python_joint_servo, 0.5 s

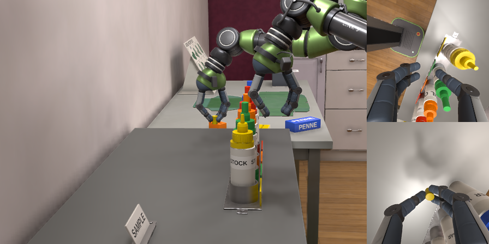R joints 16 8 83 24 -62 137, 551 -323 95, -5 -2 -100, -94 -35 6, 5, tips 0 -11 145, 12 10 146, -12 11 146. L joints -35 -13 124 -27 -87 -134, 370 74 207, -7 -1 -100, 96 27 -7, 30, tips 0 24 145, 12 -23 146, -12 -23 147. Torso joints 829. Base. Camera 394 1327 483, 15 -96 -23, -99 -14 -3
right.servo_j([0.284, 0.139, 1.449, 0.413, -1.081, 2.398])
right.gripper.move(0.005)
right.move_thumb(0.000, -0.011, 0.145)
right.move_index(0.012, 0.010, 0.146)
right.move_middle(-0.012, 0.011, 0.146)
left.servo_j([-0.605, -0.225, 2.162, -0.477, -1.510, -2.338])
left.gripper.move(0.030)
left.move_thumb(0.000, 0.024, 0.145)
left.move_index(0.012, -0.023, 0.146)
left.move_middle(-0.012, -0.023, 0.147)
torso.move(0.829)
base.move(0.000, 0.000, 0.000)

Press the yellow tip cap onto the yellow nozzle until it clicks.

right.servo_j([-0.053, 0.147, 1.597, 0.397, -1.238, 2.441])
right.gripper.move(0.000)
right.move_thumb(0.000, 0.000, 0.140)
right.move_index(0.012, 0.000, 0.142)
right.move_middle(-0.012, 0.002, 0.142)
left.servo_j([-0.591, -0.391, 2.036, -0.558, -1.345, -2.056])
left.move_thumb(0.000, 0.023, 0.145)
left.move_index(0.012, -0.024, 0.146)
